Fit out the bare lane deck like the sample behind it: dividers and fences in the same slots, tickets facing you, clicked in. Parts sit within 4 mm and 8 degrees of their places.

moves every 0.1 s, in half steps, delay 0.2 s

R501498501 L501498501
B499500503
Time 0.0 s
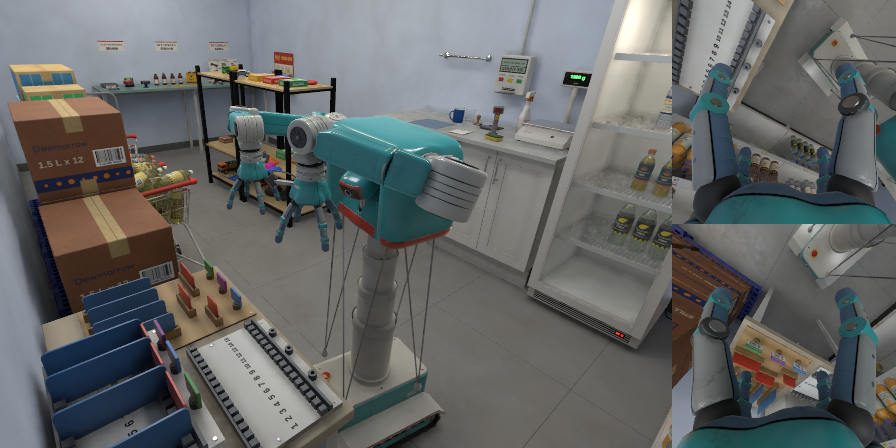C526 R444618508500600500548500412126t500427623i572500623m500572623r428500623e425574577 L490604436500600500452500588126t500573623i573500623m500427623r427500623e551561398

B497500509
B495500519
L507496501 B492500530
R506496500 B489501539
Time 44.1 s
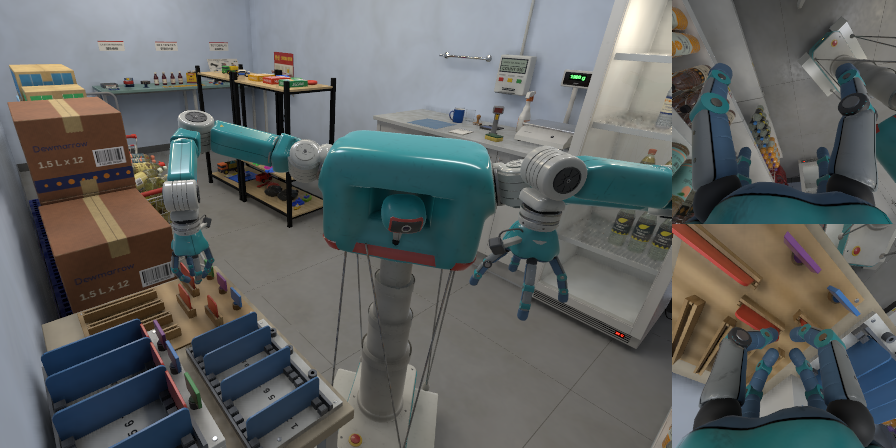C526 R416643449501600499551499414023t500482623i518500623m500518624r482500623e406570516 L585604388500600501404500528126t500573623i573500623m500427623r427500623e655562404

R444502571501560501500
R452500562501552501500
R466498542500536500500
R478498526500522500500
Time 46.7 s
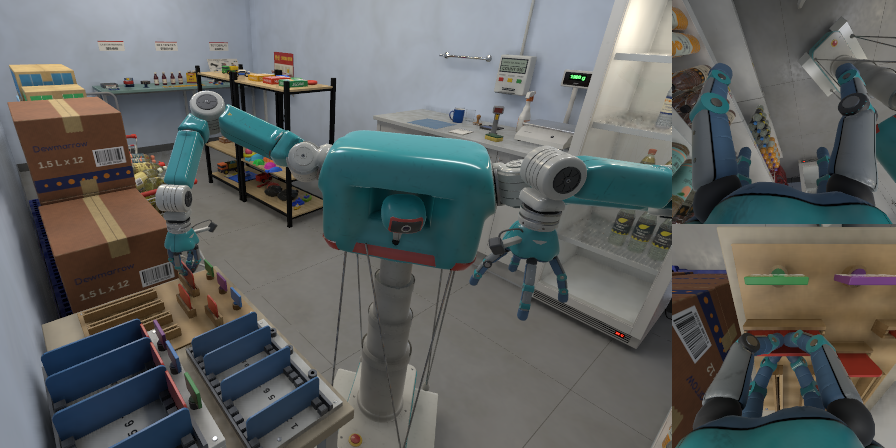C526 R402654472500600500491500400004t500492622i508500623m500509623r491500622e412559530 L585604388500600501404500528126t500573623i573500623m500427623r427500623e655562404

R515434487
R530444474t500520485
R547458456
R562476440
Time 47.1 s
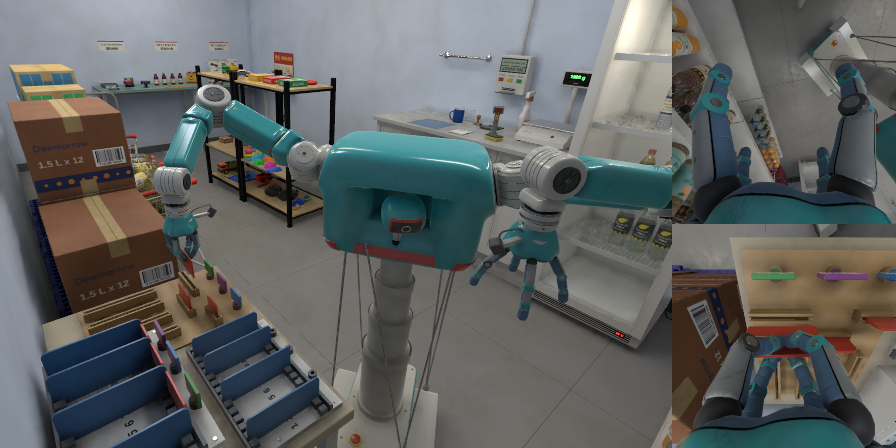C526 R404641470500600500491500400003t500492621i508500622m500508622r492500622e415555534 L585604388500600501404500529126t500573623i573500623m500427623r427500623e655562404

R572488433
R576492429
R577494430
R576496429
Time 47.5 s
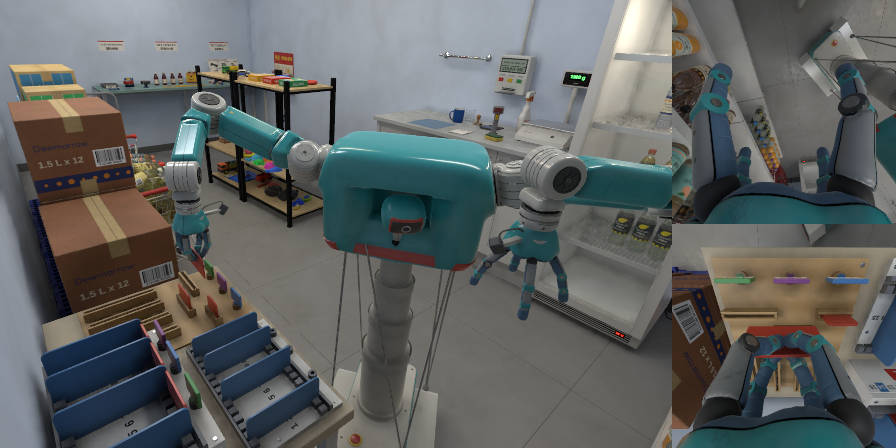C526 R417635458500600500491500400003t500492621i508500622m500508622r492500622e410561527 L585603388500600501404500528126t500573623i573500623m500427623r427500623e655562404

R575496430e484548407
R576494429e495542398
R577494430
R576494432
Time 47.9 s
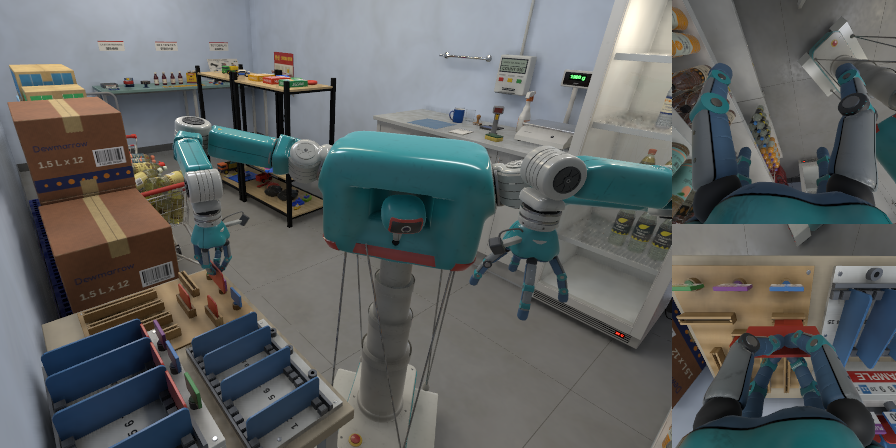C526 R434635442500600500491500400003t500492621i508500622m500508622r492500622e405573508 L585603388500600501404500528126t500573623i573500623m500427623r427500623e655562404

R575494430
R575494430
R577494430
R577494430
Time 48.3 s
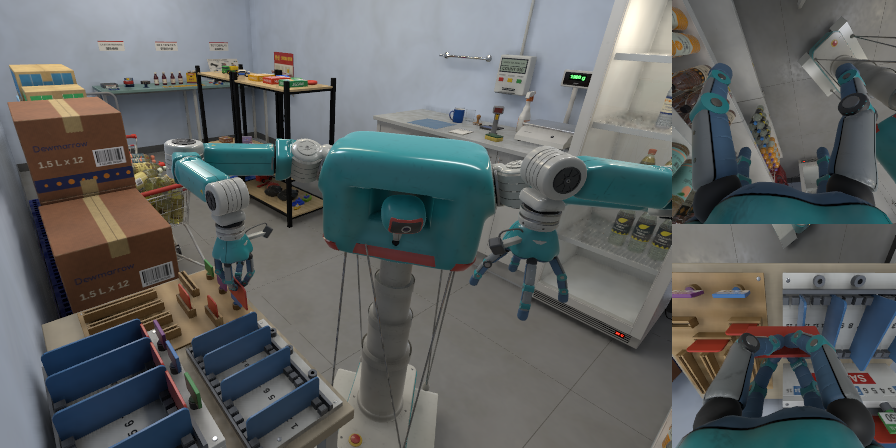C526 R450634426500600500491500400003t500492621i508500622m500508622r492500622e408581484 L585604388500600501404500528126t500573623i573500623m500427623r427500623e655562404

R576494432
R576494432
R576496432
R572496433
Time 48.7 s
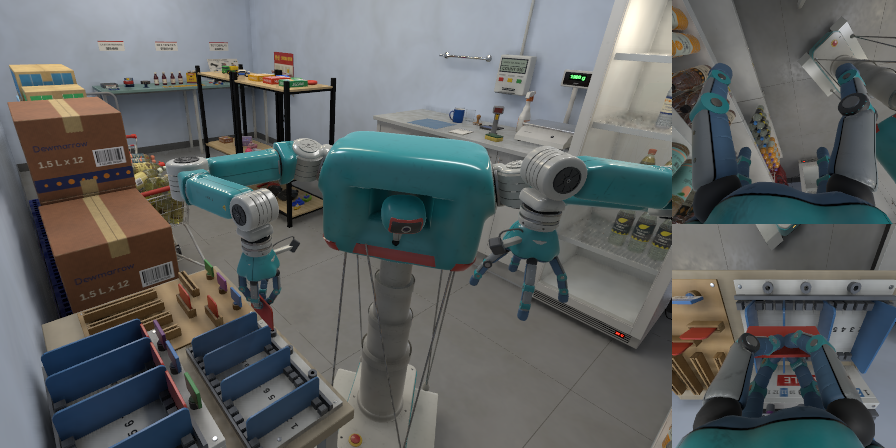C526 R467633410500600500491500400003t500492621i508500622m500508622r492500622e418585463 L585604388500600501404500528126t500573623i573500623m500427623r427500623e655562404

R566496439e565492440
R554502452e555498456
R539512468e539506471
R521518484e524514484
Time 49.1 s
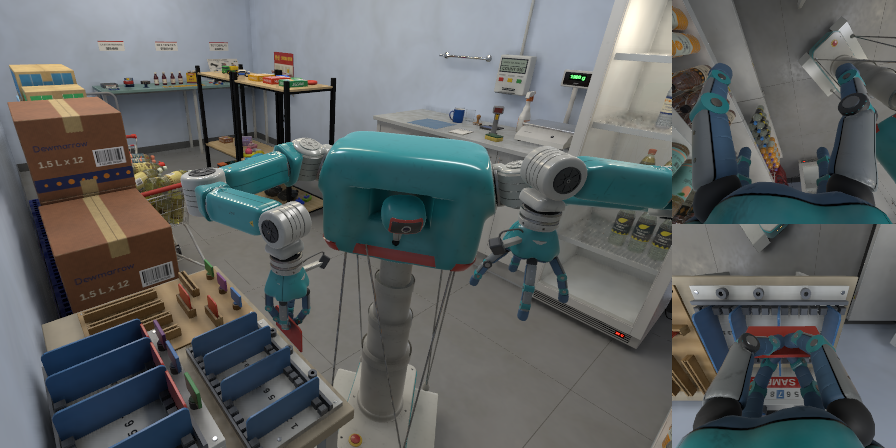C526 R481633397500600500491500400003t500492621i508500622m500508622r492500622e433586447 L585604388500600501404500528126t500573623i573500623m500427623r427500623e655562404

R508518494e508512494
R501506499
R500504503
hold
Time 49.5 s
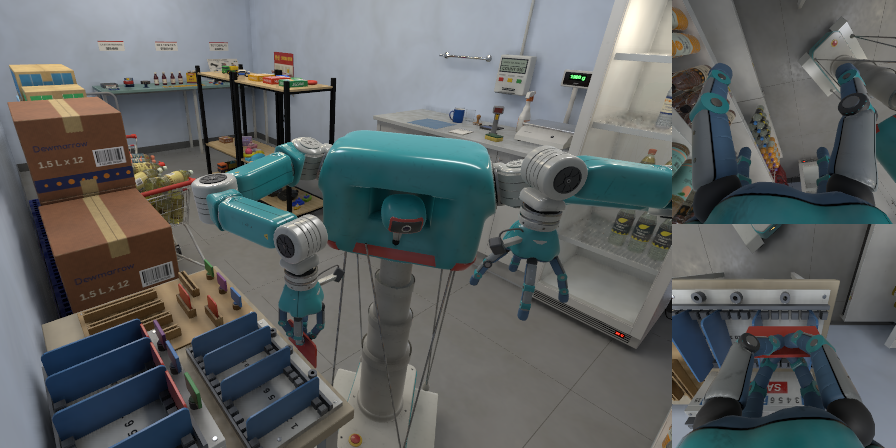C526 R489636390500600500491500400003t500492621i508500622m500508622r492500622e439587442 L585603388500600501404500529126t500573623i573500623m500427623r427500623e655562404

Rt500519486i468501471m500467470r531501474
R500498503i468501471r531501474
Ri468501471r531501474
Ri468501471r530501473
Ri468501471r530501474
Ri468501471r530501473
R501500501i468501471r530501474
R501502501497500500500i468501471r530501473
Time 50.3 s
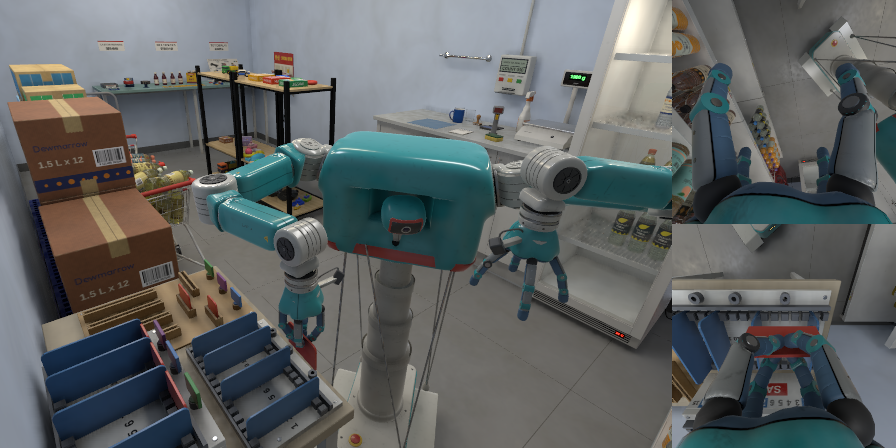C526 R489638390500600500491500400003t500492621i508500622m500508622r492500622e439588442 L585604388500600501404500528126t500573623i573500623m500427623r427500623e655562404

R503502500494498500500i468501471r530501474
R503502500494498500500i468501471r530502473
R501506501i468501471r530502473
R500510503i468502471r530502474
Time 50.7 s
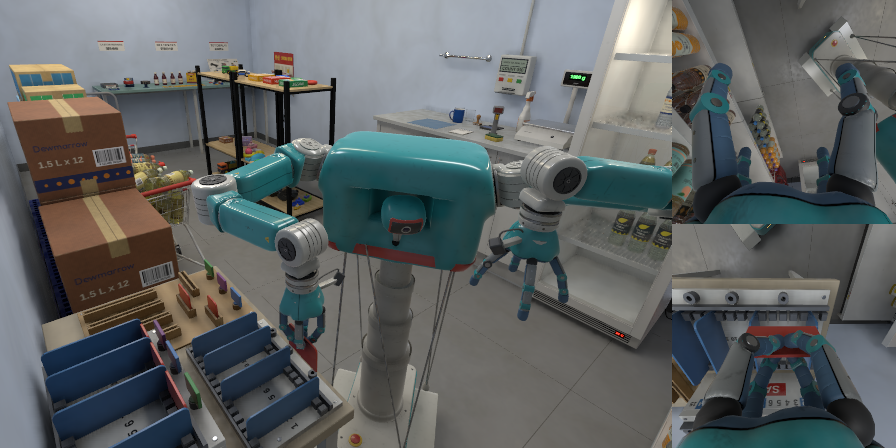C526 R489639389500600497492497400003t500492621i508500622m500508622r492500622e439588443 L585604388500600501404500528126t500573623i573500623m500427623r427500623e655562404

R500514503i468502471r530502474
R501520501i468502471r530502474
R501528501i468502471r530502474
R501534501i468502471r530502474
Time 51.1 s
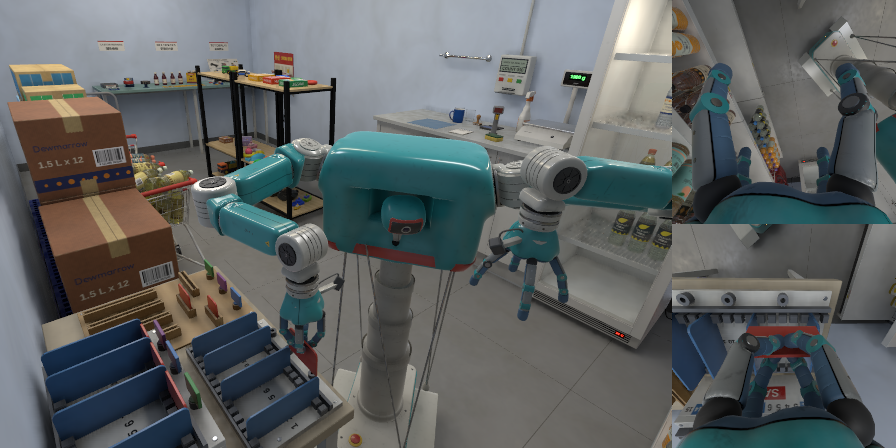C526 R489642390500600497492497400003t500492621i508500622m500508622r492500622e439590443 L585604388500600501404500528126t500573623i573500623m500427623r427500623e655562404

R501536501t500519487i468502471r530502474
R500536503i468502471r530502474
R500530503i468502471r530502474
R499520501i468502471r530502474
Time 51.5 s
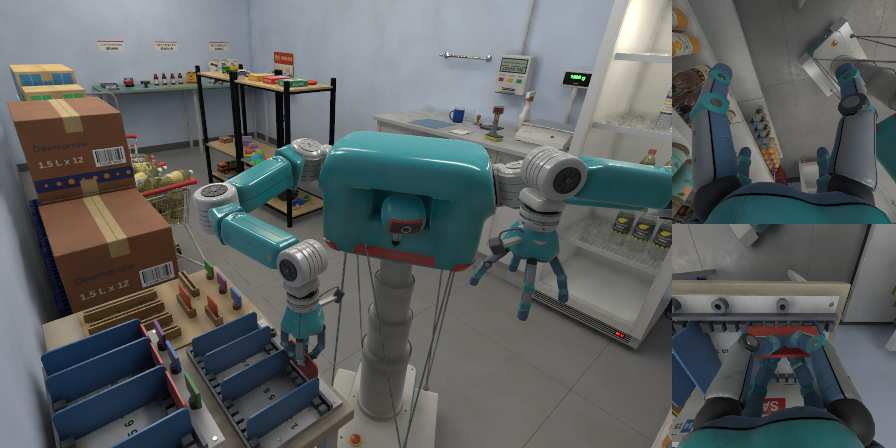C526 R489650390500600497492497400003t500492621i508500622m500508622r492500622e439594443 L585604388500600501404500528126t500573623i573500623m500427623r427500623e655562404

R500516500i468502471r530502474
R500518503t500521484i468500472m500468472
R501512501
R501504501
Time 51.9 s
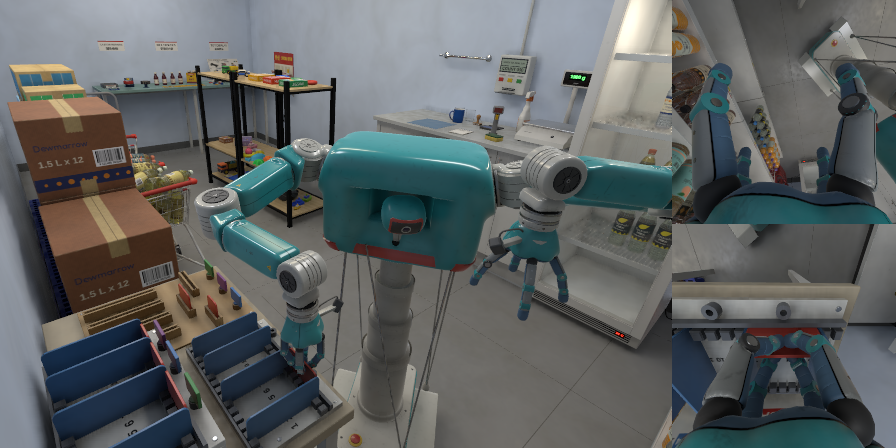C526 R489655390500600497492497400003t500492621i508500622m500508622r492500622e439597443 L585604388500600501404500528126t500573623i573500623m500427623r427500623e655562404

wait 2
Rt500516489i474500480m500474480r525500481
R501498501t500506497i490500495m500490495r509500495
Rt500499500i501500500m500501500r499500500
R501496501t500498500i502500500m500502500r498500500
R500486503t500497500i504500500m500503500r497500500
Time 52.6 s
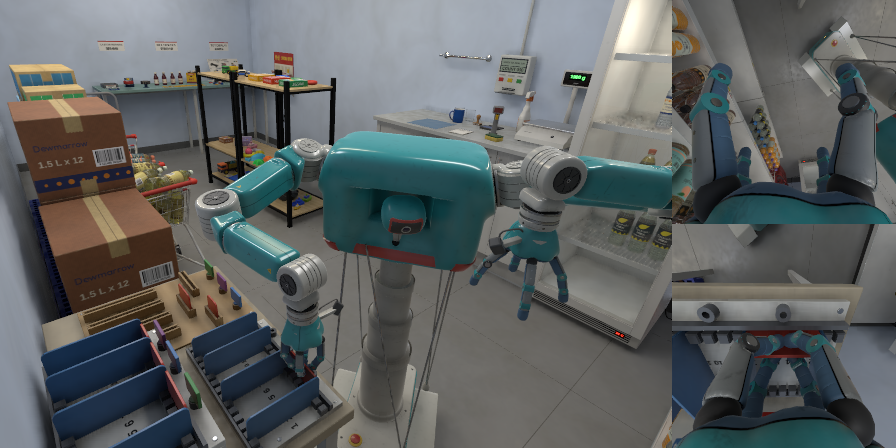C526 R489656389500600496492496400004t500492622i508500622m500509623r491500622e440598444 L585604388500600501404500528126t500573623i573500623m500427623r427500623e655562404

R500472503t500496500i504500500m500504500r496500500
R500450503t500493500i507500500m500507500r494500500
R497436503t500492501i507500500m500507500r493500501
R485442510t500496501i505500500m500505500r496500501
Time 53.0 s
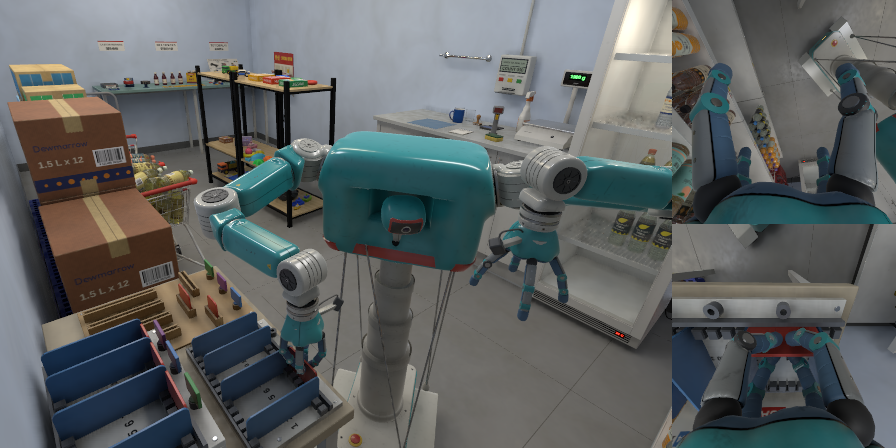C526 R489653390500600497492497400012t500488622i512500623m500513623r488500622e439597443 L585604388500600501404500528126t500573623i573500623m500427623r427500623e655562404

R469458523
R446476540
R426490551e436490555
R417498559e430486568
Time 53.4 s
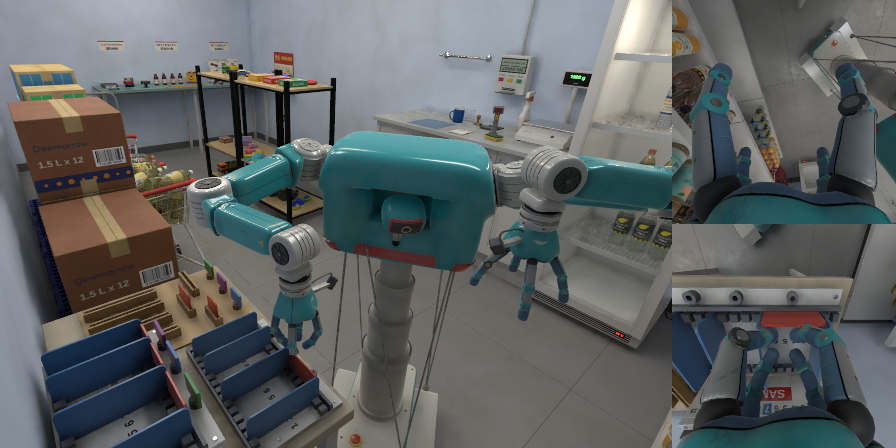C526 R484642393500600496492496400023t500482623i518500623m500518623r483500623e435591445 L585604388500600501404500528126t500573623i573500623m500427623r427500623e655562404

R411500562501500499500m500499500
R410502563503500500500
R410500563
R411500564
